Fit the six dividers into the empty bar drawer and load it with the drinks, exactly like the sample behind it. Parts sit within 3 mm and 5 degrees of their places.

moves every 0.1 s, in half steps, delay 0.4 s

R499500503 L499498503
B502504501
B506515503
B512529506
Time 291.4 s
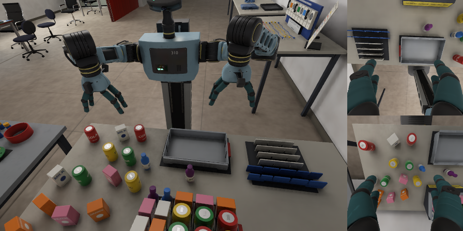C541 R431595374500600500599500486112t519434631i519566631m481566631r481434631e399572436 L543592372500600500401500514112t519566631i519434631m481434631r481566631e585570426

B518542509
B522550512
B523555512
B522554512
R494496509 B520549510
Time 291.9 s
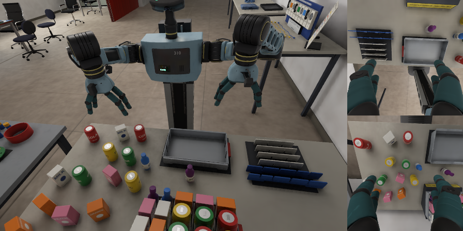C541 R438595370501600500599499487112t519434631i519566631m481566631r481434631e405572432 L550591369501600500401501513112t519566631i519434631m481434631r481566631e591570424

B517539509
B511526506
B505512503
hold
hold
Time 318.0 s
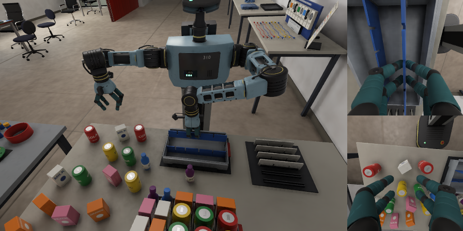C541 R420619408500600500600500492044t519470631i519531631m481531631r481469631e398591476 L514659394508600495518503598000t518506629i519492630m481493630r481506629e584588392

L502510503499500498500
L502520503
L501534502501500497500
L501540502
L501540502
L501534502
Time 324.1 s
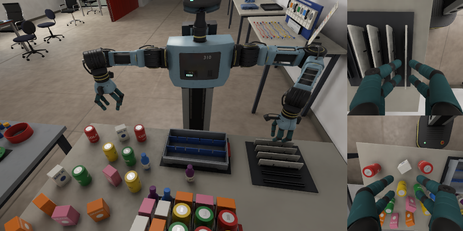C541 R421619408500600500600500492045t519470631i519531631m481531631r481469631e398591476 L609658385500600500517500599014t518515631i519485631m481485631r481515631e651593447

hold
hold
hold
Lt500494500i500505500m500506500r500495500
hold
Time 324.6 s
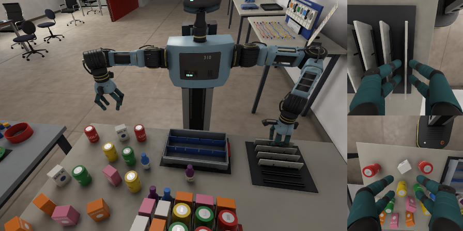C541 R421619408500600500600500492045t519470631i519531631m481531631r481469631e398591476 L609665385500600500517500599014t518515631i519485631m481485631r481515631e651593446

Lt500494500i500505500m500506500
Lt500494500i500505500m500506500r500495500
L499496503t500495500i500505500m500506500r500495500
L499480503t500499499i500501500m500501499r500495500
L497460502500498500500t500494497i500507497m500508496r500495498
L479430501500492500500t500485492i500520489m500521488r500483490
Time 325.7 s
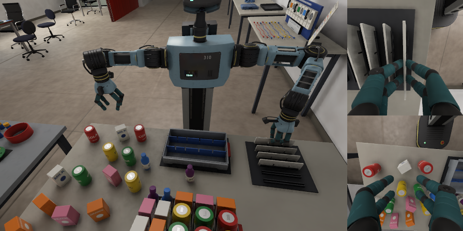C541 R421619408500600500600500492045t519470631i519531631m481531631r481469631e398591476 L608660385500600500516500599000t518506631i519491631m481492631r481508631e651593447

L335498509501436497500
L335498509501436497500
L333500511500436500500
L333500511500436500500e368480388
L333500511497436499500e359480403
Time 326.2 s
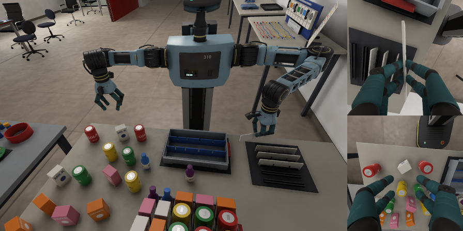C541 R421620408500600500600500492045t519470631i519531631m481531631r481469631e398591476 L583650385502600501484500599000t518506631i519492631m481493631r481507630e645587429

L333500511497436499500
L333498511497436499500
L333500511497436499500
L335500509497434499500
L336500508497436499500
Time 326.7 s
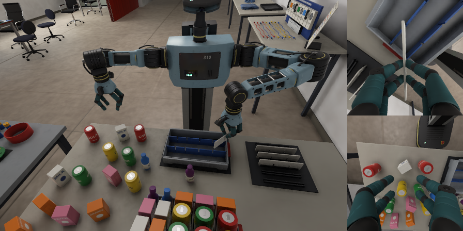C541 R421619408500600500600500492045t519470631i519531631m481531631r481469631e398591476 L549650387504600502442501581000t518506631i519492631m481493631r481507630e620582403

L342498510497438499500
L355500508497444499500
L387506509496456500500
L421510506496468500500
L457510504
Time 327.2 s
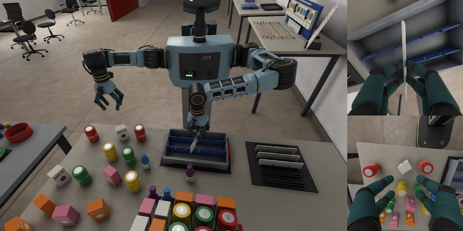C541 R421619408500600500600500492045t519470631i519531631m481531631r481469631e398591476 L515650388506600503412504546000t518506631i519492631m481493631r481507630e587581393

hold
hold
hold
hold
L504500502500502504500
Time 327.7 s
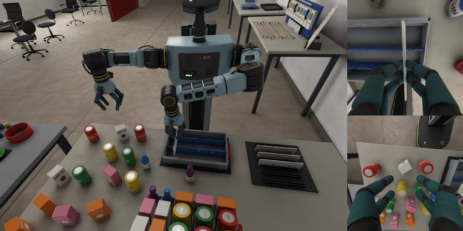C541 R420620408500600500600500492045t519470631i519531631m481531631r481469631e398591476 L492651389507600504402506518000t518506631i519492631m481493631r481507630e564584395

L504504502503502505500t500479488i500534476m500532478
L506508501503502505500
L504512500
L503510498
L501508494
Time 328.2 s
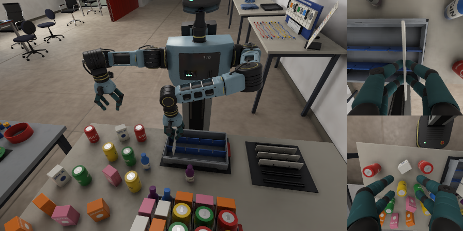C541 R421619408500600500600500492045t519470631i519531631m481531631r481469631e398591476 L491651389506600503402505517000t518506631i519492631m481493631r481507630e564584395

L501506497
L502508499498500501500
L502512503494500502500
L504518507
L503524508492500503500
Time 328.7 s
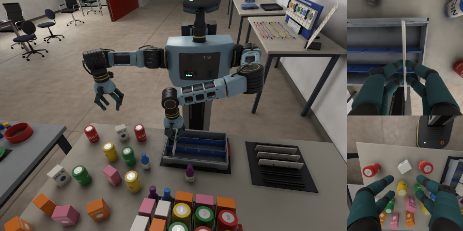C541 R421619408500600500600500492045t519470631i519531631m481531631r481469631e398591476 L492653389504600505402503518000t518506631i519492631m481493631r481507630e565586395

L503528508494500502500
L503528505
L502528503
L502530503
L502532503
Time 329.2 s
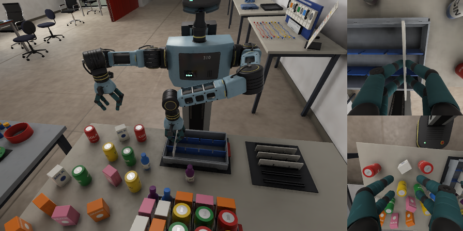C541 R421619408500600500600500492045t519470631i519531631m481531631r481469631e398591476 L492656389503600502402503518000t518506631i519492631m481493631r481507630e565586395

L502530503
L502522503
hold
hold
hold
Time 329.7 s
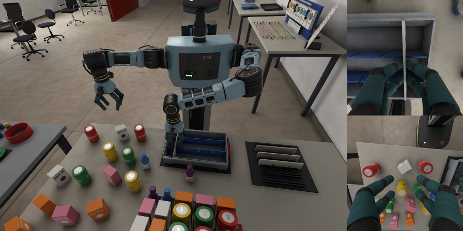C541 R421619408500600500600500492045t519470631i519531631m481531631r481469631e398591476 L492663389503600500402503518000t518506631i519492631m481493631r481507630e564589395

hold
Lt500489495i500519490m500518491r500483491
Lt500501500i500501500m500501500r500501500
Lt500502500i500498500m500498500r500502500
Lt500504500i500496500m500496500r500504500
Lt500507500i500493500m500493500r500507500
L501500502t500507500i500494499m500493499r500507500
Li500497499m500496499r500503500
Lm500499500
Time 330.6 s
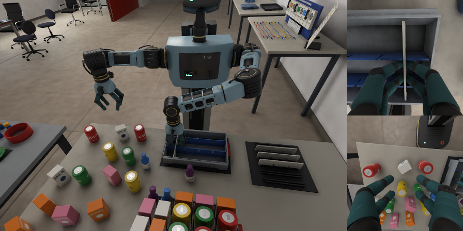C541 R421619408500600500600500492045t519470631i519531631m481531631r481469631e398591476 L492665389503600500402503518001t518508631i519490632m481491632r481509631e564590395

L503488501
L503470501
L512446500500504500500
L528424499500510500500i500500501e530456495
L563428495500524500500e567452490
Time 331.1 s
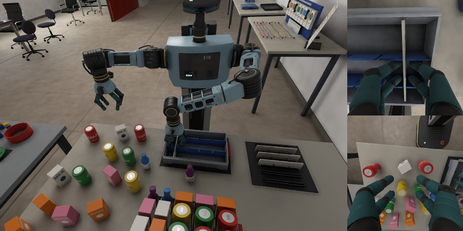C541 R421619408500600500600500492045t519470631i519531631m481531631r481469631e398591476 L492666389503600500402503518015t518515631i519485631m481485631r481515631e564591395

L608450490501540502500
L643478486503554501500
L663494483503562501500
L667500482502564499500
L668500484502564499500
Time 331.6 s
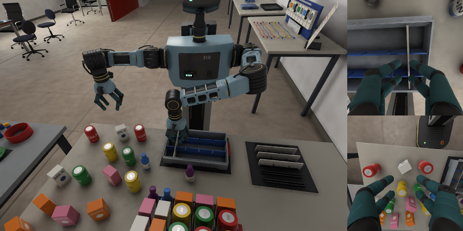C541 R420619408500600500600500492045t519470631i519531631m481531631r481469631e398591476 L495655389503600500403503523015t518516631i519485631m481485631r481515631e569584394

L668500484502564499500
L670500483503566498500e646500560
L670500483503566498500
L668500484502566499500
L668500484502564499500
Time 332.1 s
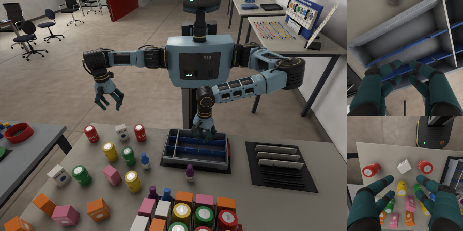C541 R421619408500600500600500492045t519470631i519531631m481531631r481469631e398591476 L527653385501600499421501561015t518516631i519485631m481485631r481515631e600582395

L668500484502564499500
L670502483502564499500
L670502483502566499500
L666502483501564497500
L657502484501560497500
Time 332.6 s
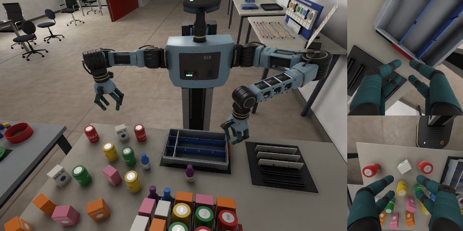C541 R421619408500600500600500492045t519470631i519531631m481531631r481469631e398591476 L561652381500600499456501590015t518516631i519485631m481485631r481515631e630583411

L630510487499550498500
L593524492499536498500
L553530497501522497500
L526522500501510497500
hold
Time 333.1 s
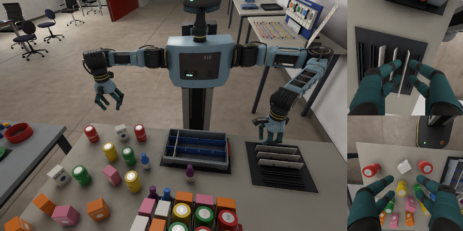C541 R421619408500600500600500492045t519470631i519531631m481531631r481469631e398591476 L595653377499600500500500600015t518516631i519485631m481485631r481515631e647589433

hold
hold
L499510503
L499522503
L501536502
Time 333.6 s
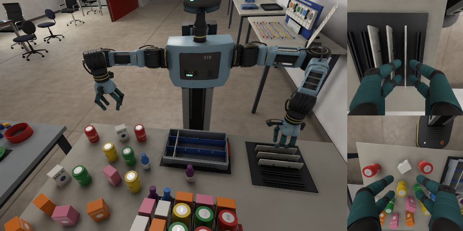C541 R421619408500600500600500492045t519470631i519531631m481531631r481469631e398591476 L607657375500600500517500599015t518516631i519485631m481485631r481515631e649591439

L501542502
L501538502e498500489
L501528502e499498491
L501516502e500498493
Le499500498
